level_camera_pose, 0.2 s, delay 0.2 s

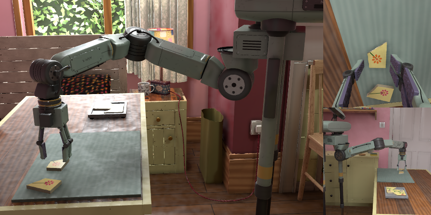R -320 464 1028, 0 100 0, 99 0 -11, 59. Base. Camera 1279, 0 30 95, 100 1 0
R420616507500600500599500489059 B500500500

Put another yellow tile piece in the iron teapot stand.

R420617507500600500599500489059
